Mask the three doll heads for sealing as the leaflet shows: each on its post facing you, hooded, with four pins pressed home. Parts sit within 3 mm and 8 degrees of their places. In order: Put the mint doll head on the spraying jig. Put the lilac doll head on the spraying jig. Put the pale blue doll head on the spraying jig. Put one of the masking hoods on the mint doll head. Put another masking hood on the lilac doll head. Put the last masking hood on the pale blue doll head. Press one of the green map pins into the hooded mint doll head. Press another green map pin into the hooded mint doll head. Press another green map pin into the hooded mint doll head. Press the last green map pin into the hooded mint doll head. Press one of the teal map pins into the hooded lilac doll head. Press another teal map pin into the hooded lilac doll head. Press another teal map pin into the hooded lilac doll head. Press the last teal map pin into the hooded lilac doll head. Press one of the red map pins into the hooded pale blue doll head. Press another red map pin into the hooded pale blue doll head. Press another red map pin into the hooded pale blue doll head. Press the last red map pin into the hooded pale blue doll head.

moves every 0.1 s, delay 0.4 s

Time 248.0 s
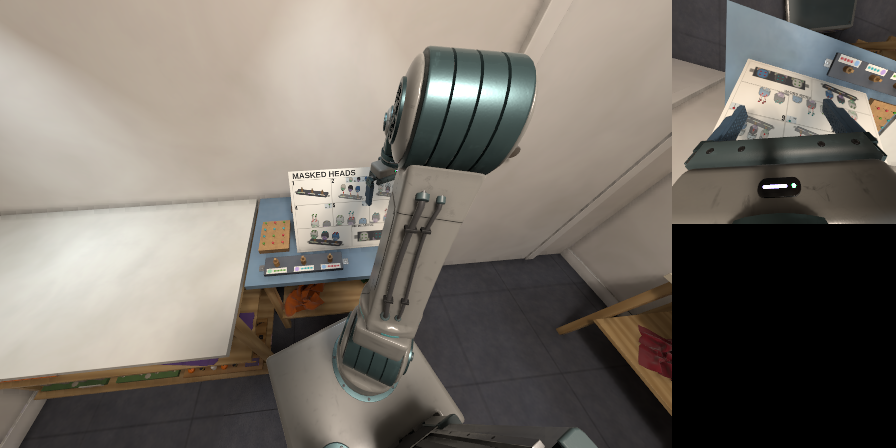C549 R540619382500600500410500457110e526523303

hold
R500498500
R500492500e500492500
R500484500e500483500
R500477500e500478499
R500474500e499478498
R500475500e499479499
R500479500e500479500
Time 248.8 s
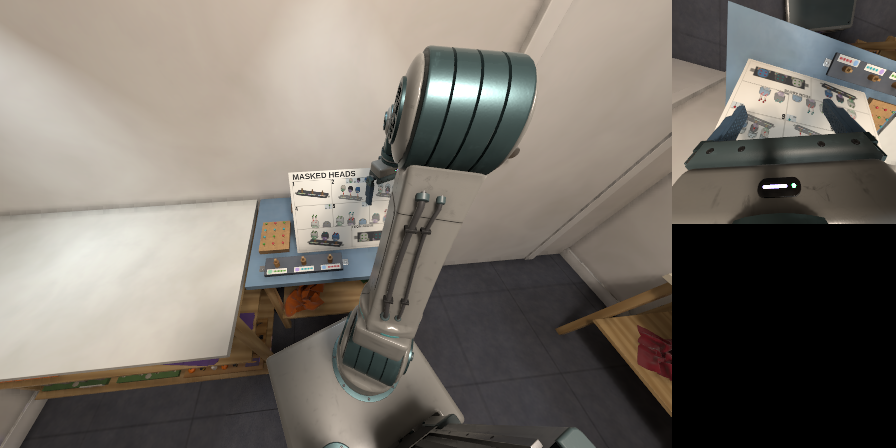C549 R540619382500600501410500457110e526523303

R500480500e500479500
R500479500e500479500
R500480500e500479500
R500481500e501479501
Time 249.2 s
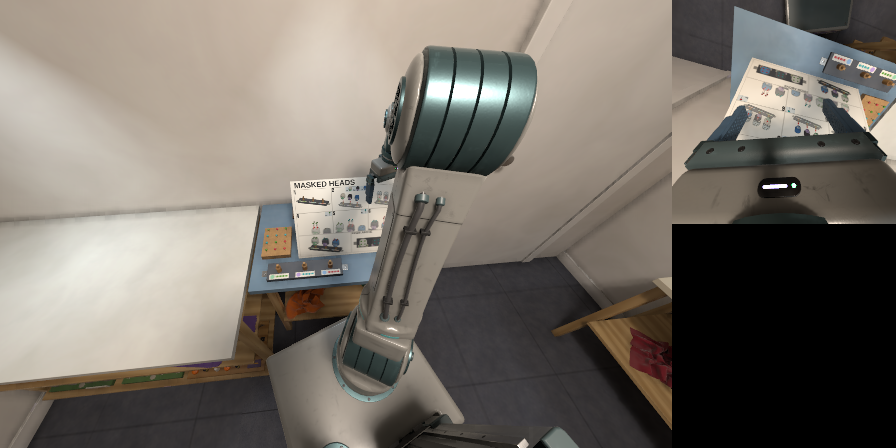C549 R540618382500600500410500457110e526523302

R500485500e501480503
Re501488502
R500499500
hold
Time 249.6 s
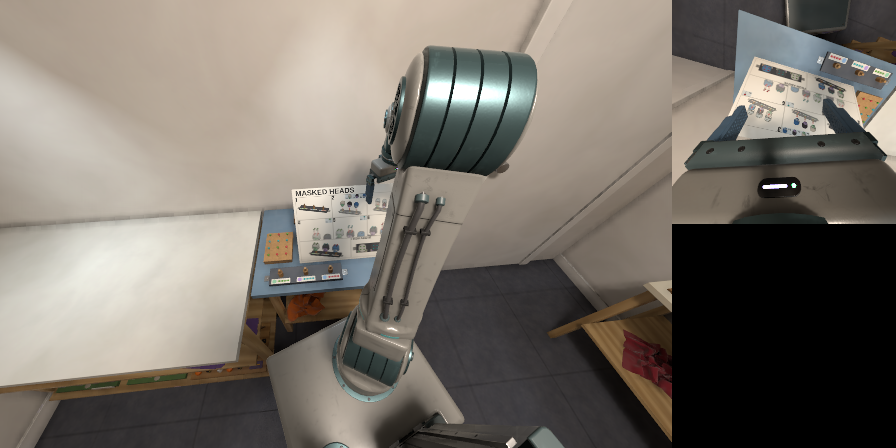C549 R540618382500600500410500457110e526523302

hold
hold
R497491506500497500465
R493484513500493500500
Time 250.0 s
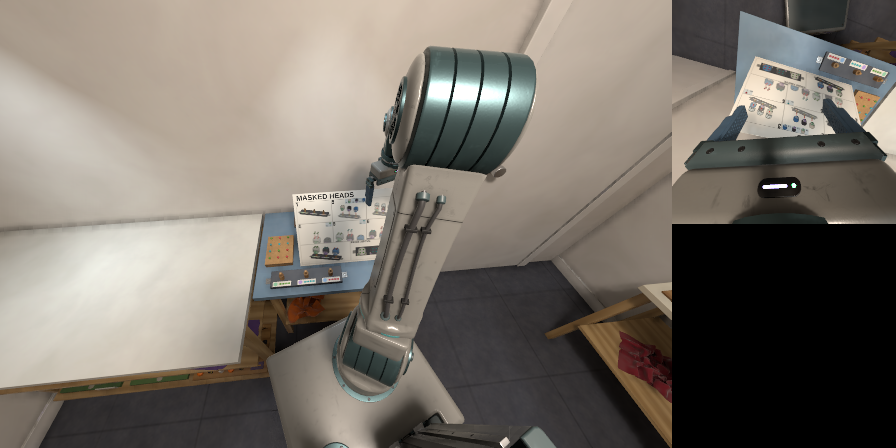C549 R540619382500600500410500457110e527523303

R488486523500488500500
R484492532500484500500
R483499536500482500500
R482503536500481500500
R482507535500482500500
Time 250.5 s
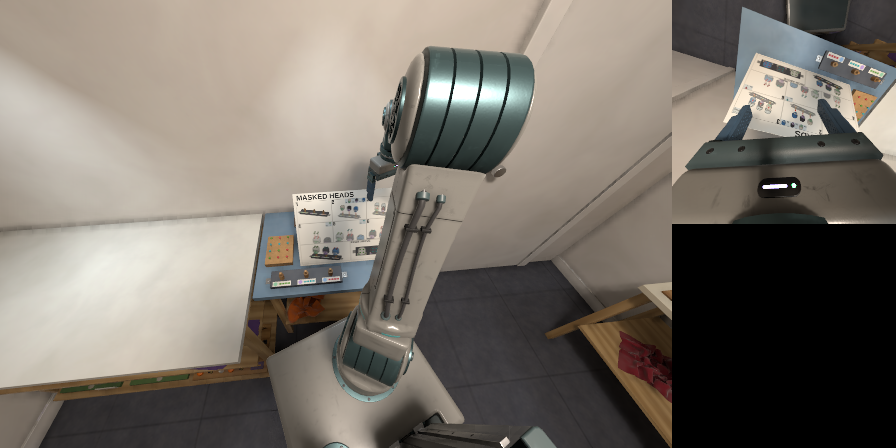C549 R538615386500600500413500451075e527524306

R481510535501482500500
R481512535501482500500
R480514534500482500500
R479517533500482500500
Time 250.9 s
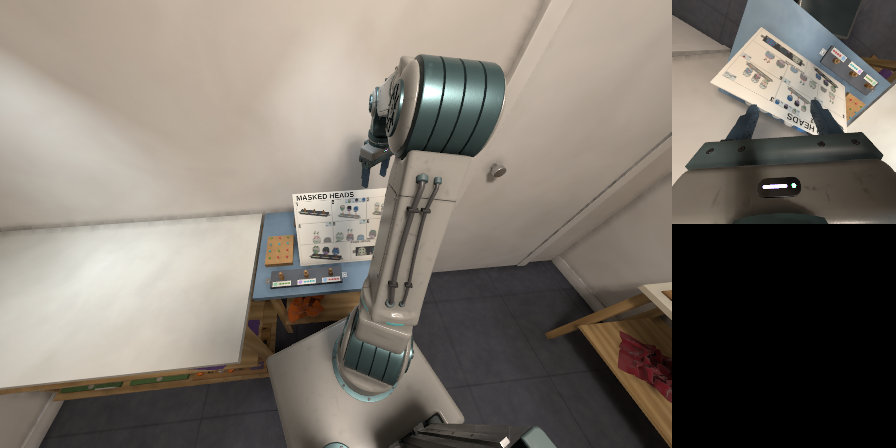C549 R531615401500600500430500429075e529530319

R477520533501481500500
R476524531501481500500
R474527529500482500500
R472532527500483501500
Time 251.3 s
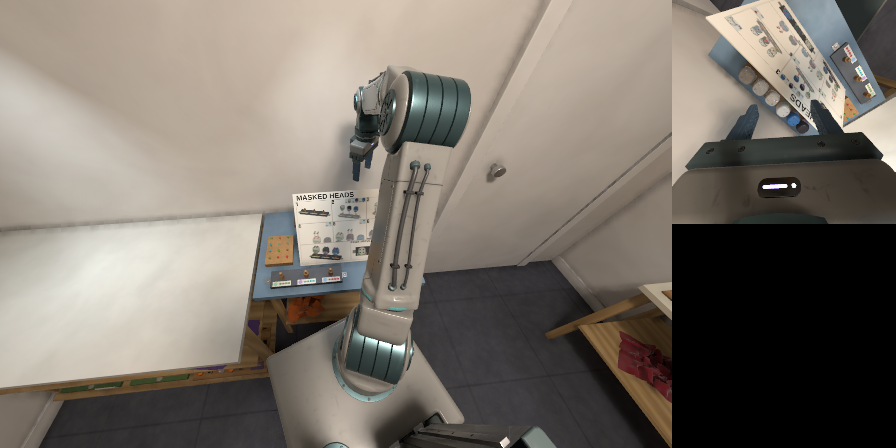C549 R522621416500600500451500413075e529538334

R472536524501483501500
R473540519501484500500
R474543514501486500500
R477546509501489500500
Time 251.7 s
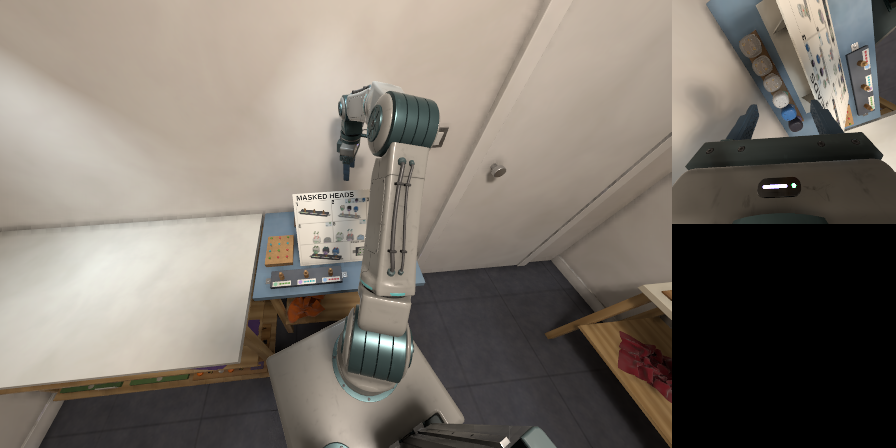C549 R512632430500600500477500403075e527550348

R480548505501491500500
R485549502500493500500
R488549500500495500500
R493543500500497500500
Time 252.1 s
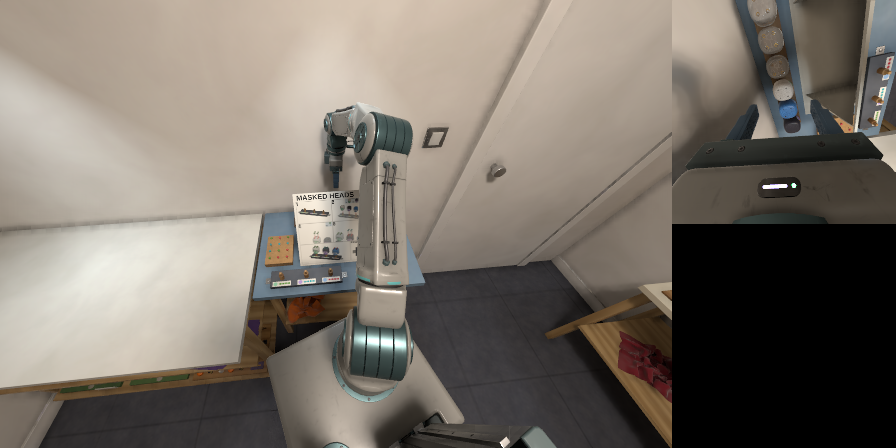C549 R500650437500600500500500400075e522562358

R496534499
R499523499501499500500
R500514499
R500506500
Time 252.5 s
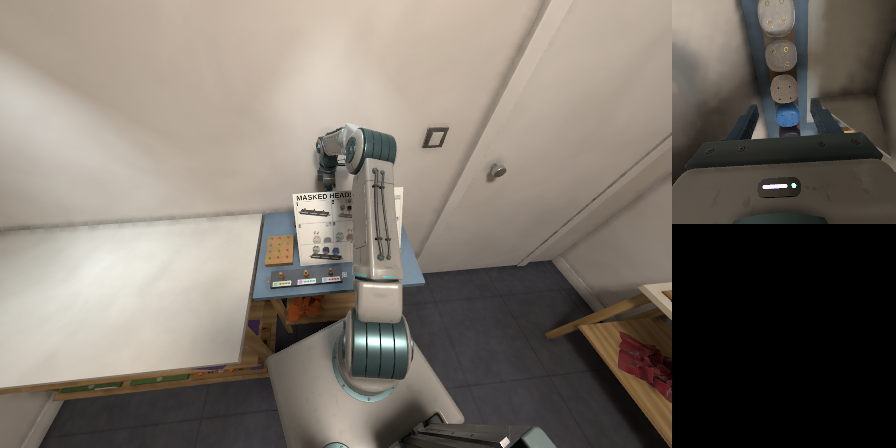C549 R494671438500600500510500400075e519573365

hold
R501500500
hold
hold
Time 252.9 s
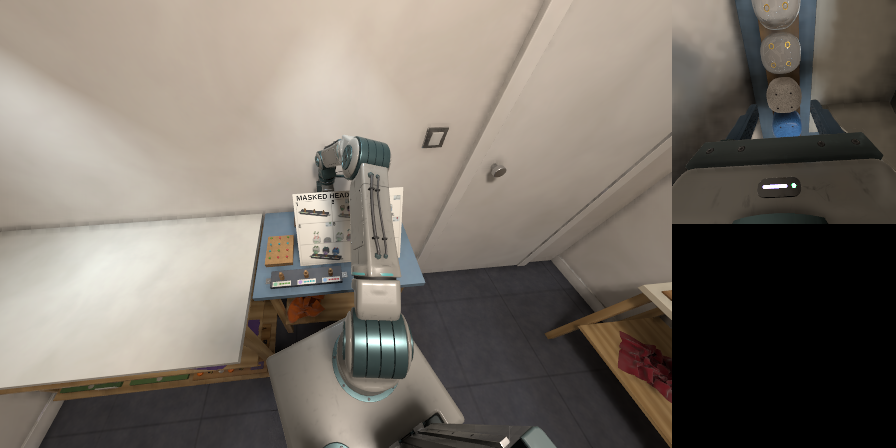C549 R493680438500600501511501401075e518577366

hold
R500507500
R500515500
R499522500
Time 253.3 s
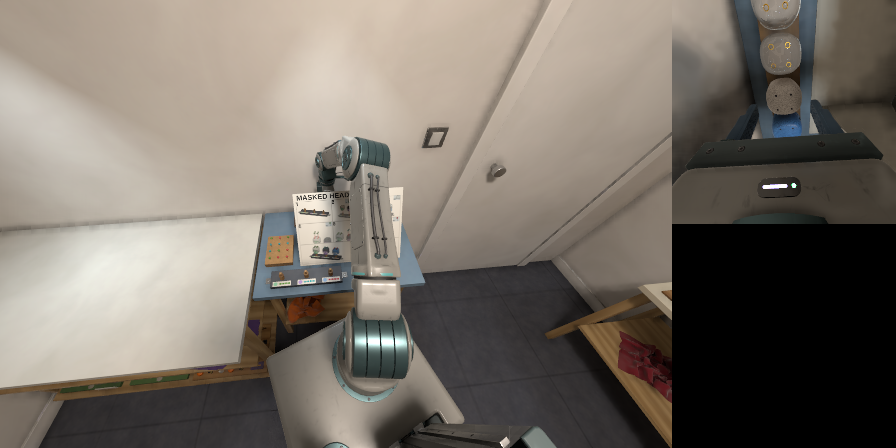C549 R494680438500600501511501401075e519576366

R499523500
R500520500
R500514500
R500507500
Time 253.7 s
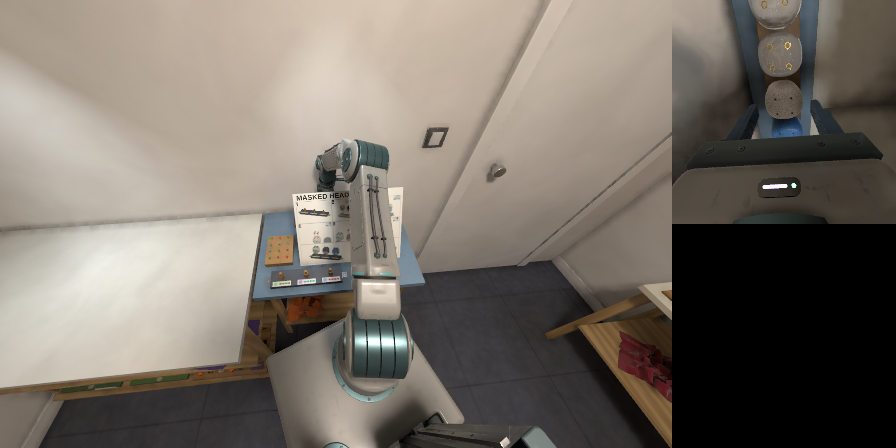C549 R494686438500600501511501401075e518580368

R500502500
hold
R500500499499500500483
hold
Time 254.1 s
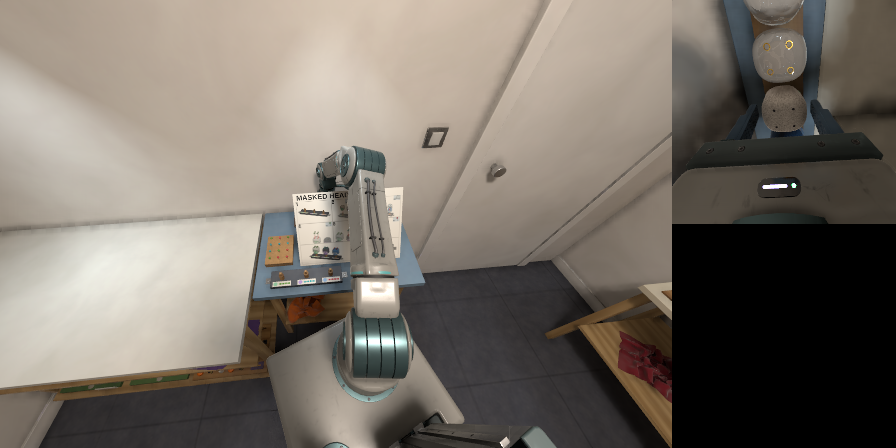C549 R494692438500600501511501401075e518584369

hold
hold
R500499500e506501500
R500492500e506497499
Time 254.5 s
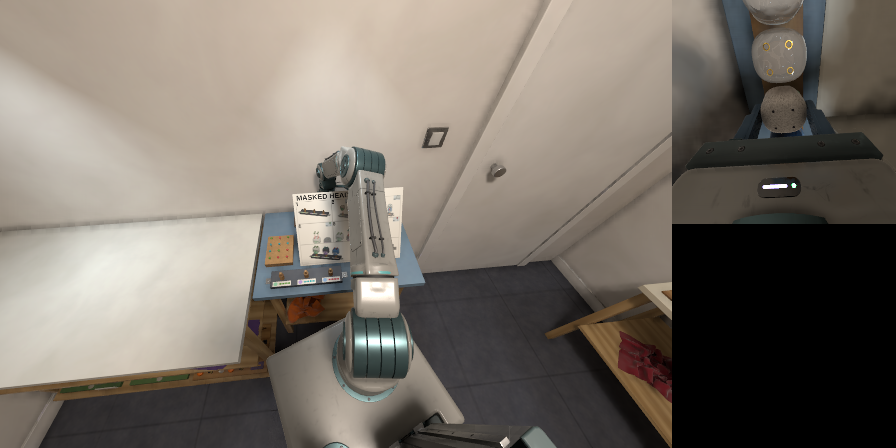C549 R494692438500600500511500401061e518584369

R500482500e502489496
R499468500
R497457499
R490452497
R481452495
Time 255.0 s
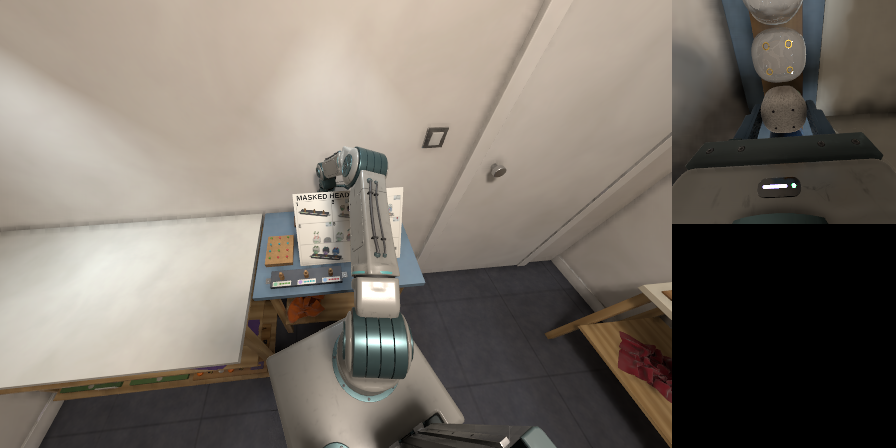C549 R493690438500600500511500401061e519582368

R470458493500500500500
R461465491
R454473490
R450480490
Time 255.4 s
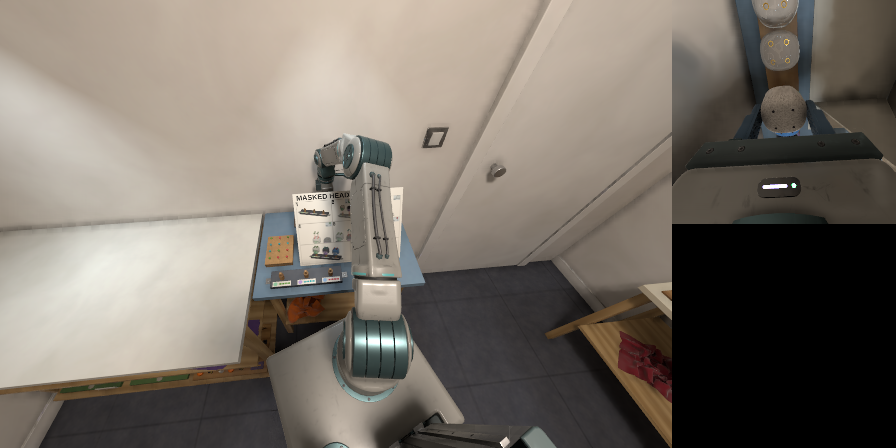C549 R490672437500600500511500401061e517571364

R449487489500501500500
R450492486
R454497476
R461502466
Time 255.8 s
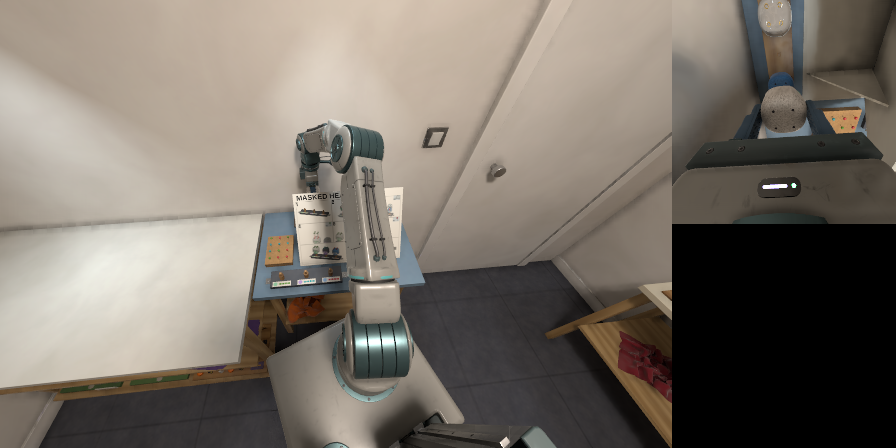C549 R473658434500600500511500401061e508566360

R474505456
R487507450
R496507447
R500508446
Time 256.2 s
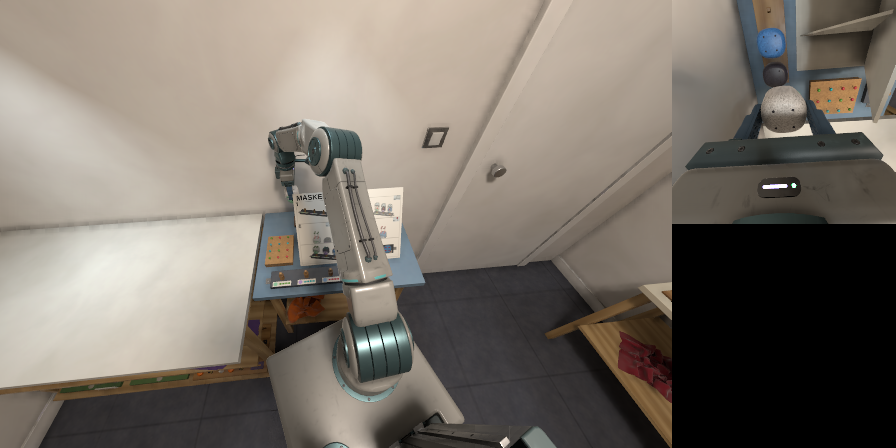C549 R452655425500600500510500400061e497564356

R502509446500501500500
R503510446
R504510447
R505512448
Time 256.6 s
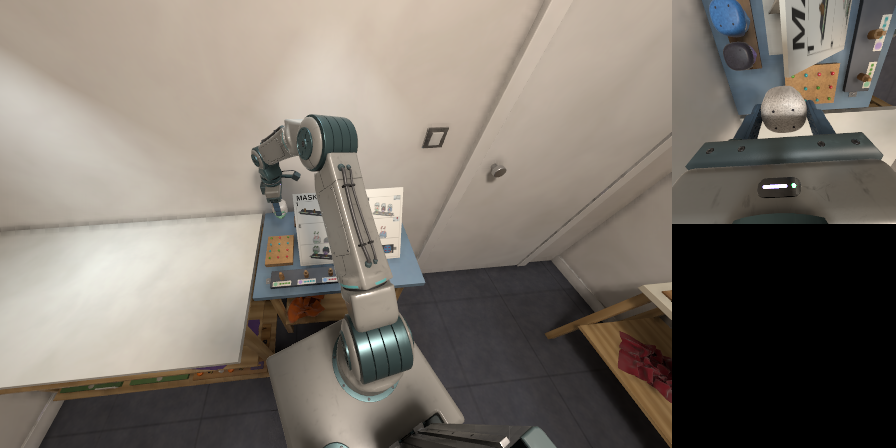C549 R446658404500600501510501400061e497552347

R504515448
R504518450
R503523456
R503527465
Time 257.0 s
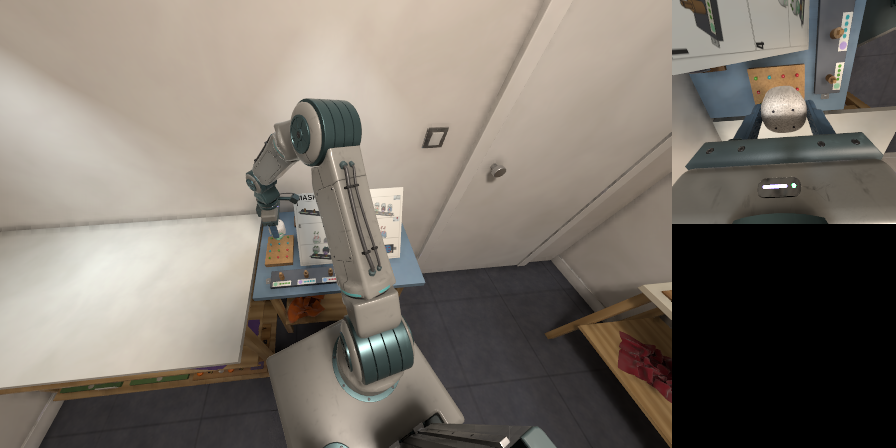C549 R447663381500600501509501400061e496543337

R502527479499501500500
R500522492
R500512499
hold
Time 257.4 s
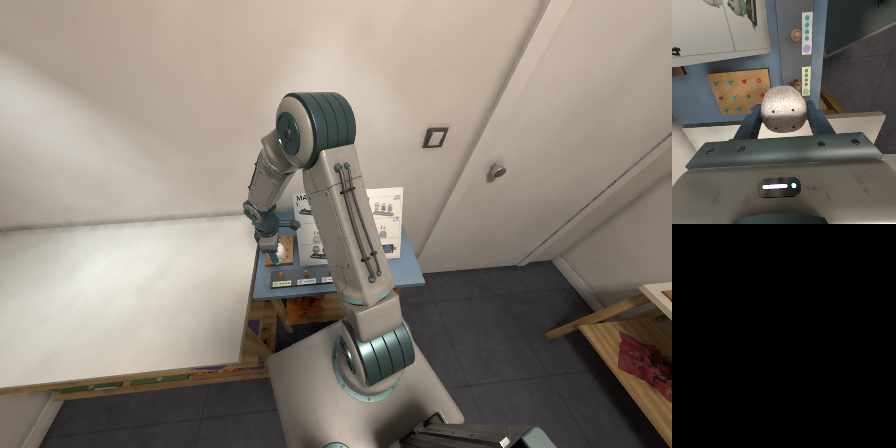C549 R448672361500600501509501400061e490542333

hold
R500500500
R500502501
R500504501
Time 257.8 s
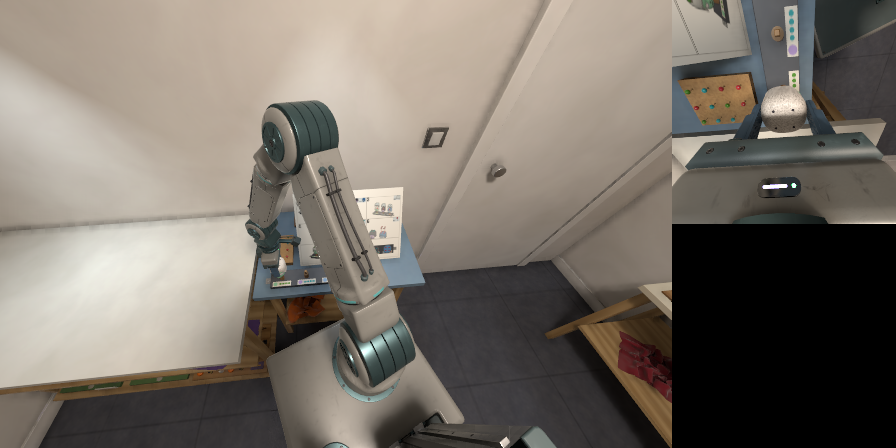C549 R449680357500600500508500400061e487545335

R500505500
R500505500
R500505500
R500505500
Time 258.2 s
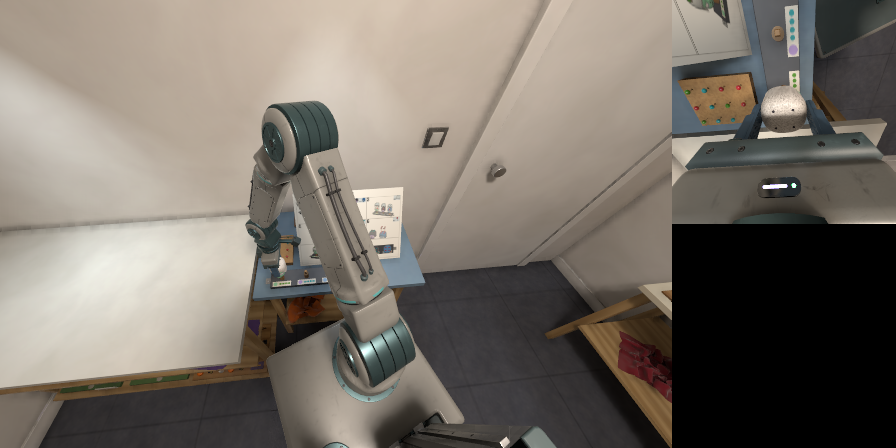C549 R449680357500600500508500400061e486545335

R500505500
R500504500
R500505500
R500505500
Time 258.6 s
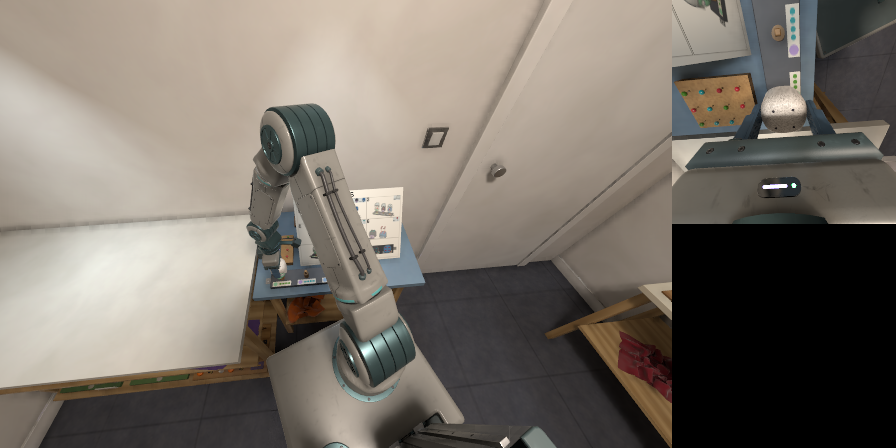C549 R449683357500600500508500400061e485547336

hold
R500500500
hold
hold
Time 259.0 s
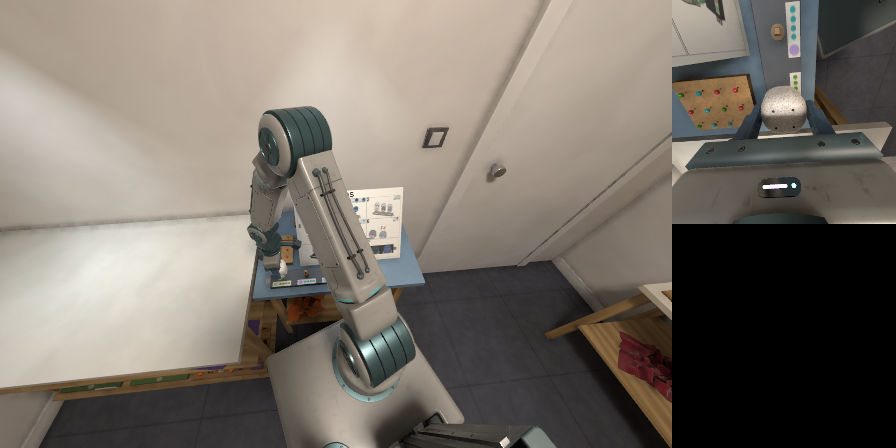C549 R449685357500600500508500400061e484548337

hold
hold
hold
R500500500500500500514
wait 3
R500499500
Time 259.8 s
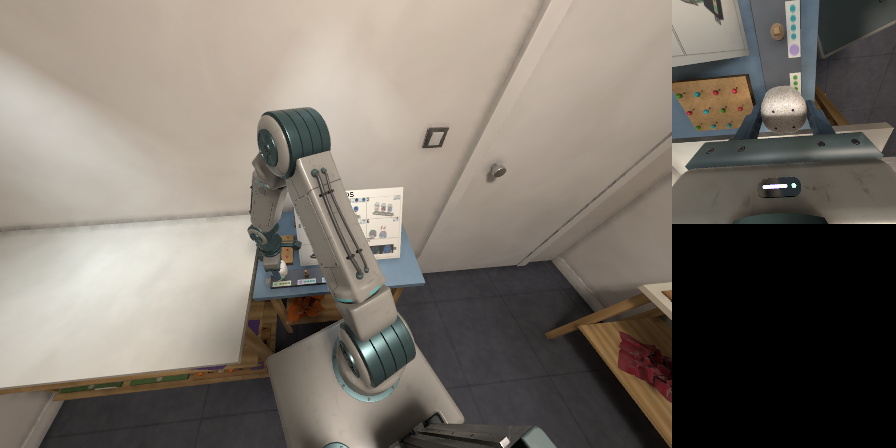C549 R449685357500600500508500400062e484548337

R500493500
R500484501
R501473504
R502465510
R501465523
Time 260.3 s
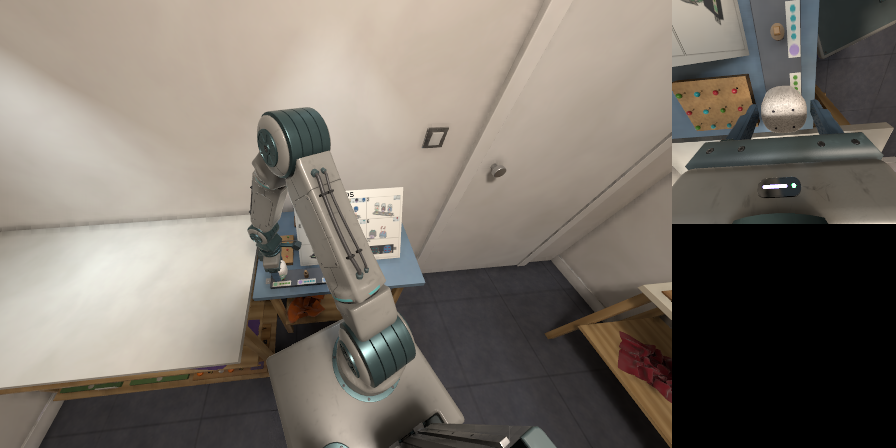C549 R449685357500600500508500400075e484547336

R499471537500499500500
R497479546
R495486550
R493491551
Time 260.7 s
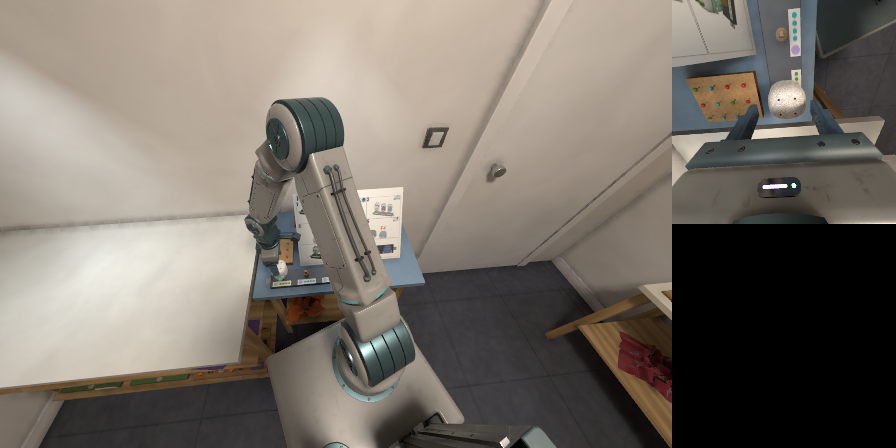C549 R449670362500600501508501400075e492541333

R492494552
R492497552
R493498552500499500500
R495500552
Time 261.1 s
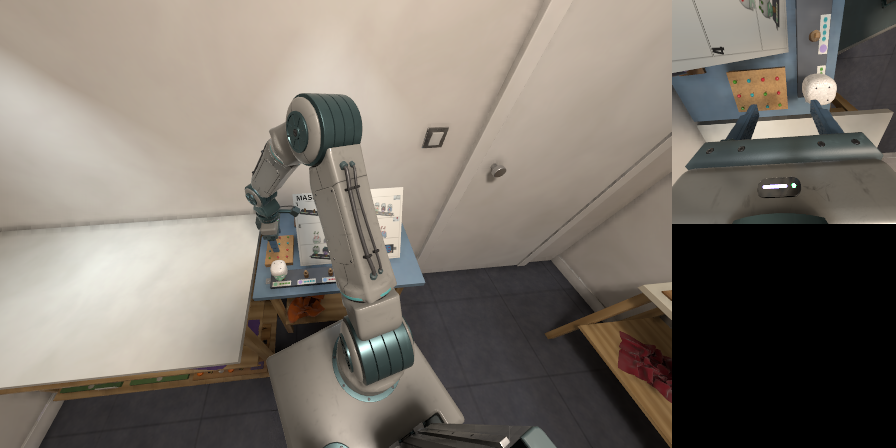C549 R448664380500600500509500400075e496545340

R498502553
R504504552
R511507550
R521512544
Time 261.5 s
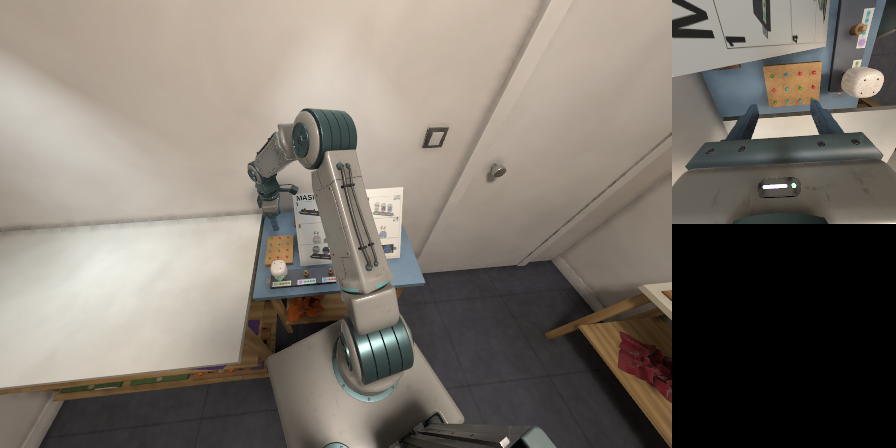C549 R445662403500600499510499400075e495557351

R529517537501499500500
R531524526
R526530515
R516529507
